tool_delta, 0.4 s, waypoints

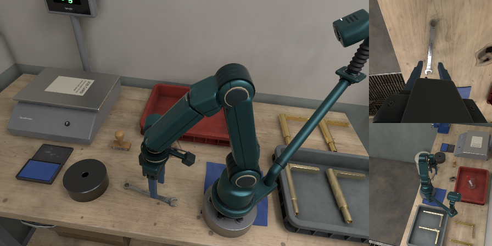R -44 588 371, 0 100 0, 32 0 95, 40. Camera 641, 4 68 74, 100 -5 0

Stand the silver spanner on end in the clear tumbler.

R500498540
